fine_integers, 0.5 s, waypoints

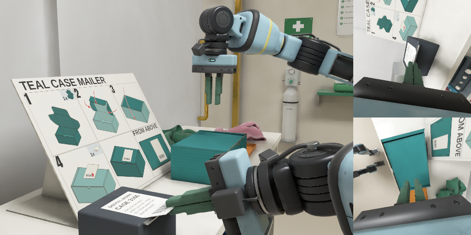R 626 -117 196, 2 -1 -100, 100 -3 2, 13. L 565 339 87, 94 -8 -33, -33 3 -94, 0. Base. Camera 399 792 295, 34 -93 -16, -94 -34 0
62558,-11651,19561,22421,21650,85,1273,56486,33861,8742,-14021,15278,-10767,9,0,0,0

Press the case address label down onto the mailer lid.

62574,-11682,19549,22412,21587,130,1273,58019,33632,11601,-14045,15294,-10758,20,-1,0,1
